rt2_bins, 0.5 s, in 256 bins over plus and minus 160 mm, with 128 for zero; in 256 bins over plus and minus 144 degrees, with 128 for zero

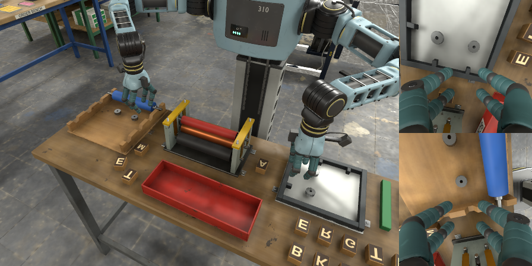R 451 -266 917, 1 0 -100, -98 22 -1, 37, tips 18 -27 131, 19 26 131, -19 25 131, -19 -26 131. L 486 292 915, 0 0 -100, 97 25 0, 37, tips 19 26 131, 19 -27 131, -19 -25 130, -19 25 131. Base. Camera 1025 273 1469, -65 -35 -67, -46 89 -1

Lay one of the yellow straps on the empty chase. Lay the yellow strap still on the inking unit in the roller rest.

0 130 205 166 128 128 86 172 128 128 128 128 128 128 128 128 128 128 128 128 111 40 166 128 128 170 171 128 128 128 128 128 128 128 128 128 128 128 128 128 128 128
